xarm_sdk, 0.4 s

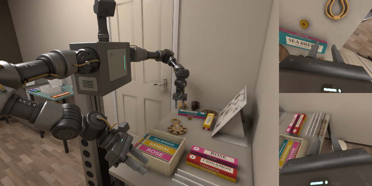R 434 -417 1049, 76 14 -64, 18 -98 0, 36. L 445 414 916, 0 0 -100, -100 -1 0, 42. Base. Camera 584 -793 1423, -36 88 -30, 93 37 -4
right.set_servo_cartesian([433.8, -417.2, 1048.8, -180.0, -50.3, 10.6])
right.set_gripper_position(276)
left.set_servo_cartesian([444.7, 414.4, 916.4, -179.9, -0.1, -89.6])
left.set_gripper_position(326)
base.move(0.0, 0.0, 0.0)

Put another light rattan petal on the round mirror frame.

right.set_servo_cartesian([433.8, -417.3, 1049.1, -180.0, -50.3, 10.6])
left.set_servo_cartesian([444.4, 525.3, 927.0, -179.9, -0.2, -98.9])
